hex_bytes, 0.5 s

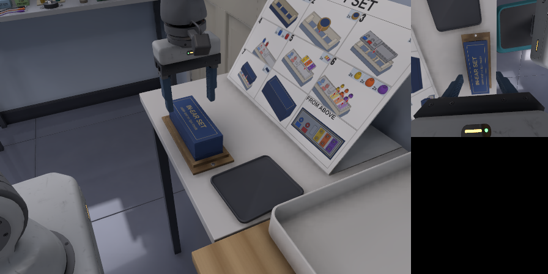R -37 315 501, 1 100 0, -92 1 -40, 77. Camera 417, -1 64 77, 100 2 0

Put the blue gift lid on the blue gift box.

7FD9015E58008008002EB
